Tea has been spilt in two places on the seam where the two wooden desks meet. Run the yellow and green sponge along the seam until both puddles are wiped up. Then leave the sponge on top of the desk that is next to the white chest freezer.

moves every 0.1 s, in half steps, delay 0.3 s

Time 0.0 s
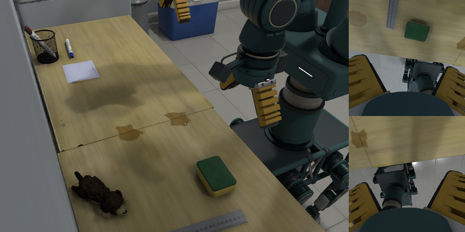C540 R504597484500600500455500589088e551491524 L539593370500600500455500589087e606500397

hold
E490497
E465489
E431478
E402469
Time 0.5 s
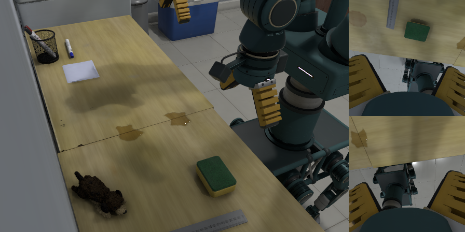C540 R504597484500600500455500589088e551491524 L539593370500600500455500589087e606500397

E390465
E399468
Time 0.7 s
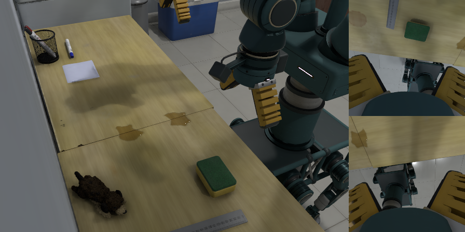C540 R504597484500600500455500589087e551491524 L539593370500600500455500589087e606500397

E427477
hold
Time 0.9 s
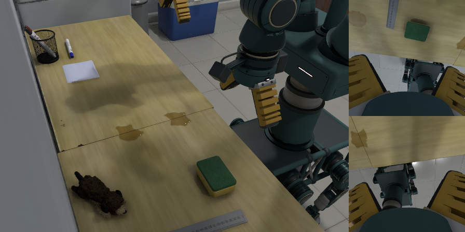C540 R504597484500600500455500589087e551491524 L539593370500600500455500589087e606500397

hold
hold
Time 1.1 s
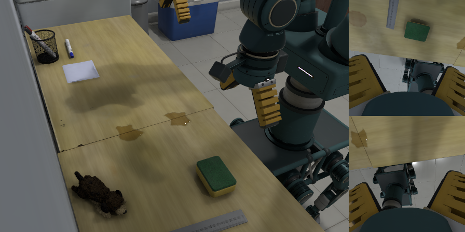C540 R504597484500600500455500589087e551491524 L539593370500600500455500589087e606500397

hold
hold
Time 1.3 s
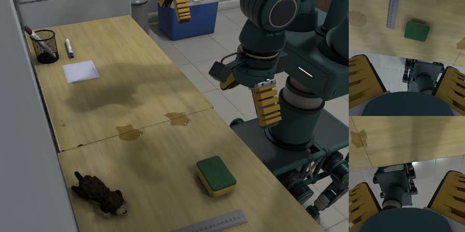C540 R504597484500600500455500589087e551491524 L539593370500600500455500589087e606500397

hold
L500502500500502500500
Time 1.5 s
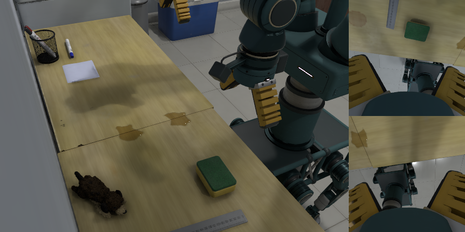C540 R504597484500600500455500589087e551491524 L539593370500600500455500589087e606500397

L498512502500514500500
L496524504500528500500
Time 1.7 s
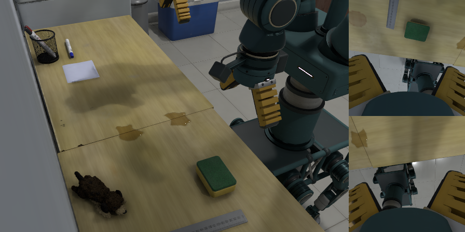C540 R504597484500600500455500589087e551491524 L539593370500600500455500589087e606500397

L496530504500536500500
L496530504500538500500
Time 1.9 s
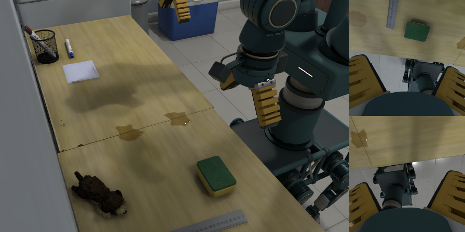C540 R504597484500600500455500589087e551491524 L539594370500600500457500590087e606500397

L496530504500538500500
L496530504500536500500
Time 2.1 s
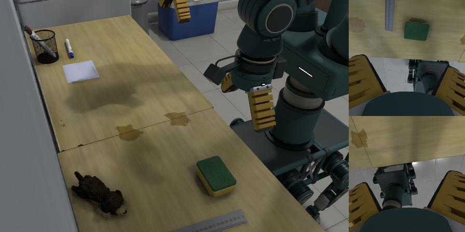C540 R504597484500600500455500589087e551491524 L539597371500600500467500595087e605501396

L496532504500536500500
L496532504500538500500
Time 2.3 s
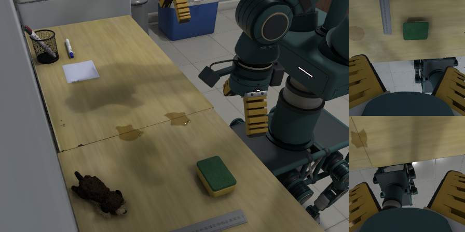C540 R504597484500600500455500589087e551491524 L538600372500600500482500598087e604503395

L496532504500538500500
L496530504500538502500
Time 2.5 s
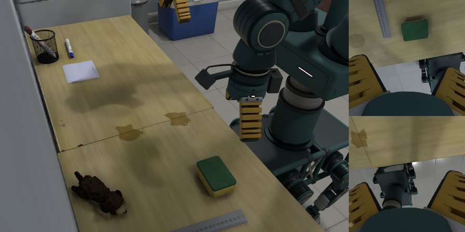C540 R504597484500600500455500589087e551491524 L538603372500600500494500600087e603504394

L496530504500538500500
L496530504500536500500
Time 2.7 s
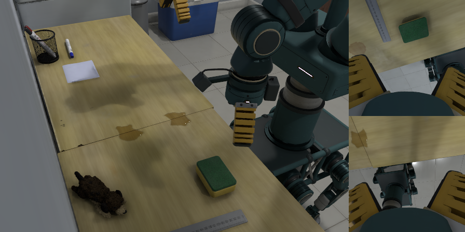C540 R504597484500600500455500589087e551491524 L537607372500600500508500600087e602506393

L494530504500536500500
L496530504500536500500
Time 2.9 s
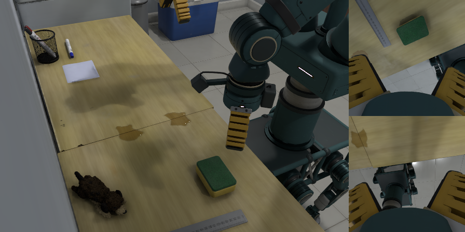C540 R504597484500600500455500589087e551491524 L537610373500600500523500597087e601508391

L496532504500538500500
L496532504500538500500
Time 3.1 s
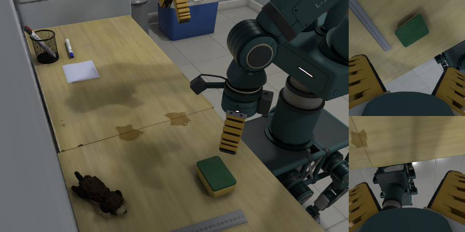C540 R504597484500600500455500589087e551491524 L536613373500600500535500594087e600510390

L496532504500536502500
L496532504500536500500
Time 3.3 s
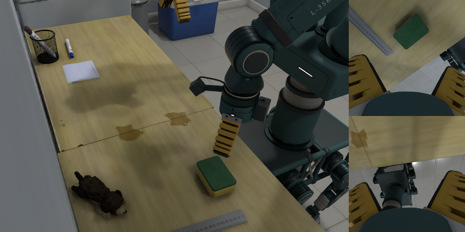C540 R504597484500600500455500589087e551491524 L536616374500600500548500588087e599512388

L496532504500536500500
L496532504500536500500
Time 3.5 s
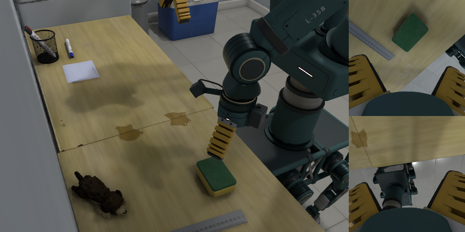C540 R504597484500600500455500589087e551491524 L535620374500600500560500580087e597514387

L496534504500538500500
L496536504500536500500
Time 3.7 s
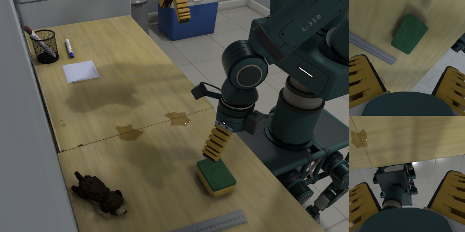C540 R504597484500600500455500589087e551491524 L535623375500600500570500571087e596517386

L496534502500534502500
L498530502500530502500
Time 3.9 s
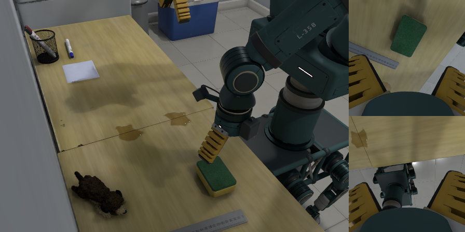C540 R504597484500600500455500589087e551491524 L535627375501600500579499561087e595519384

L500516500500518500500
L500506500
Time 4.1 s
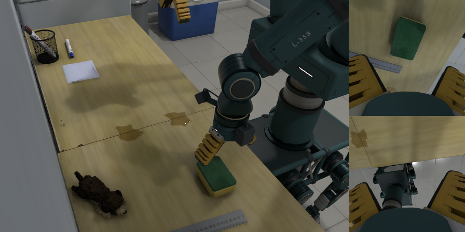C540 R504597484500600500455500589087e551491524 L534631375500600500586499550087e594522383

hold
hold
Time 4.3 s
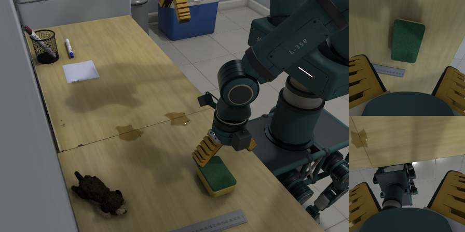C540 R504597484500600500455500589087e551491524 L534634376500600500591500541087e593524382

L498516504
L496532506
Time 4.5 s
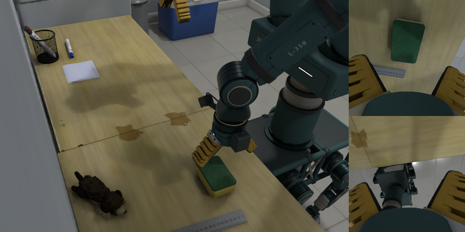C540 R504597484500600500455500589087e551491524 L534634375500600500592500540087e593525382

L492550508
L492558506
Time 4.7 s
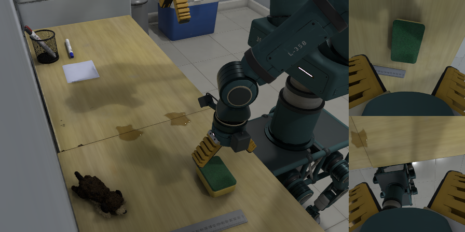C540 R504597484500600500455500589087e551491524 L534634375500600500591500540087e593525382

L494558506
L498548502498500500487
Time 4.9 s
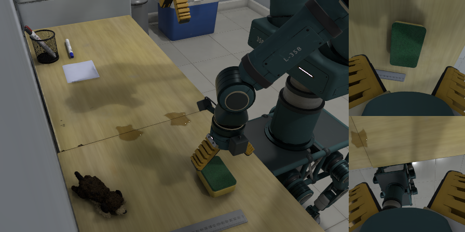C540 R504597484500600500455500589087e551491524 L533638376500600500592500540087e591527381

L500536502
L500528500500500502500
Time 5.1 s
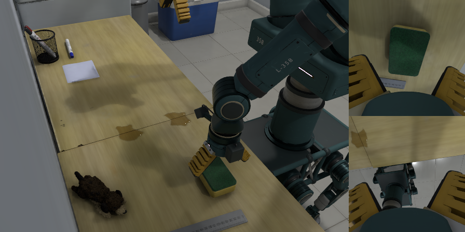C540 R504597484500600500455500589087e551491524 L533645377501600500591499540087e588531381

L500518500
hold
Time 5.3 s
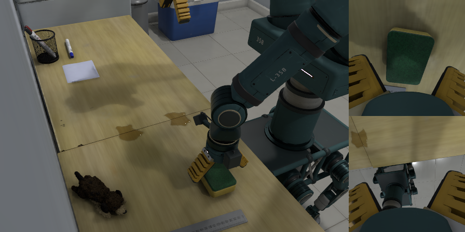C540 R504597484500600500455500589087e551491524 L533650377501600500591499540087e586535381

hold
L500498500500500500472
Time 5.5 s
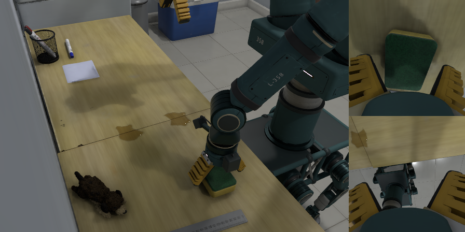C540 R504597484500600500455500589087e551491524 L533652377500600500591500540075e585536381

hold
hold
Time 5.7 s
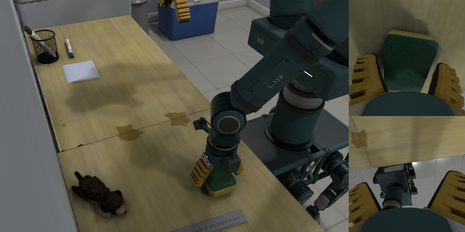C540 R504597484500600500455500589087e551491524 L532653377500600500591500540075e584537381

hold
hold
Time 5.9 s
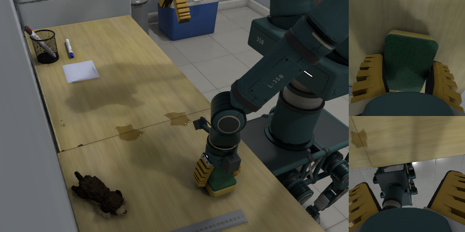C540 R504597484500600500455500589087e551491524 L532653377500600500591500540053e584537381

hold
L500482502
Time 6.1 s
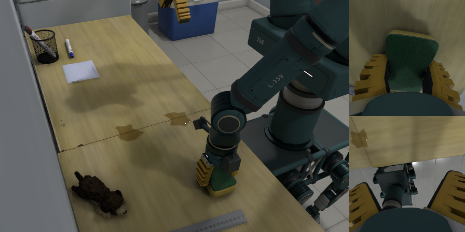C540 R504597484500600500455500589087e551491524 L532652377500600500591500540050e585537381

L498462506
L495452524500498500500
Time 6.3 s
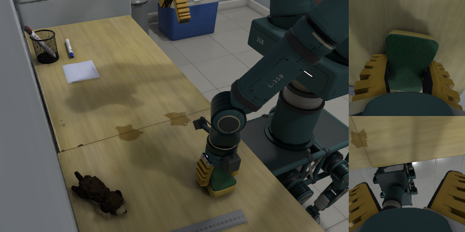C540 R504597484500600500455500589087e551491524 L532652377500600500591500540050e585537381

L492458546
L486478571
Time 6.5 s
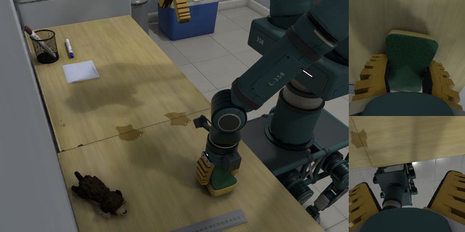C540 R503597484500600500455500589087e551491524 L532650377500600500591500541050e585536381

L483496591500498500500
L483506603e460492545
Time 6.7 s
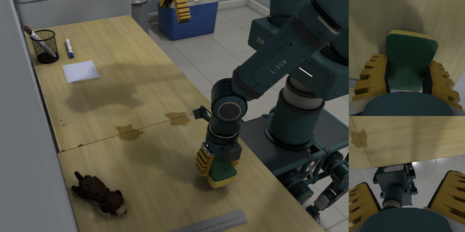C540 R504597484500600500455500589087e551491524 L532645381500600500591500541050e586532382

L483508603500498498500
L483506603
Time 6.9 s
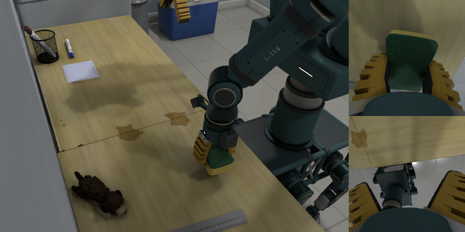C540 R504597484500600500455500589087e551491524 L530643389500600500591500541050e584529386

L482506605500498500500
L482506605
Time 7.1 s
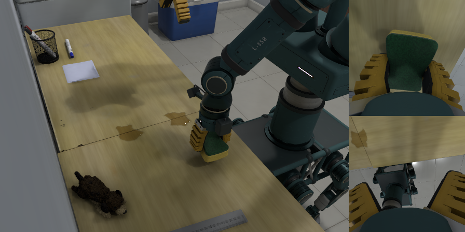C540 R504597484500600500455500589087e551491524 L529644400500600500591500542050e580528391

L483506601500498500500
L483506599
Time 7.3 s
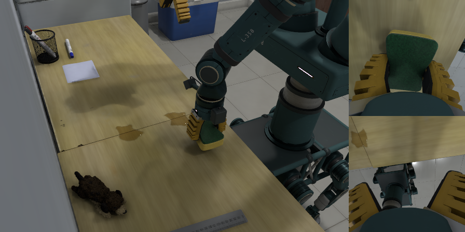C540 R504597484500600500455500589087e551491524 L527645411500600500590500543050e575527396

L483504595502498500500
L487504574
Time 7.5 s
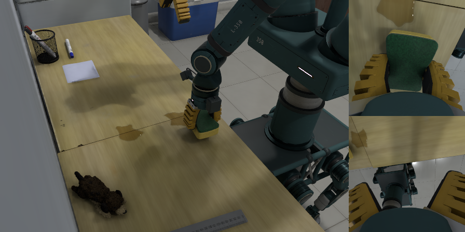C540 R504597484500600500455500589087e551491524 L525645422500600500590500543050e571527403

L492502546500498500500
L497502524
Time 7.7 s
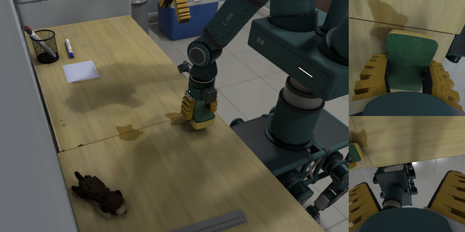C540 R504597484500600500455500589087e551491524 L523646432500600500590500544050e567527410

hold
hold
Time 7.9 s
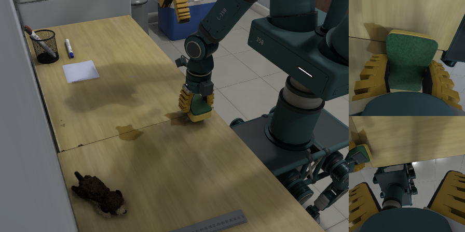C540 R504597484500600500455500589087e551491524 L522646439500600500589500545050e564527415

hold
hold
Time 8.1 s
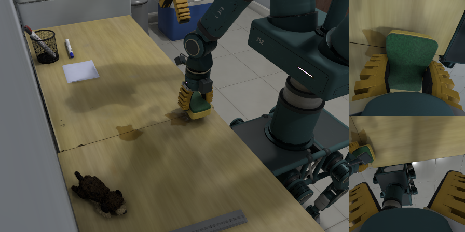C540 R504597484500600500455500589087e551491524 L521646441500600500589500545050e563527418

L500514500
L500528500
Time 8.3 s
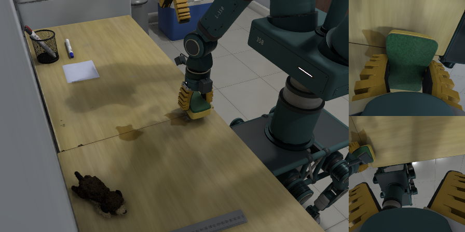C540 R504597484500600500455500589087e551491524 L522646441500600500589500545050e563528418

L496534498
L492532494
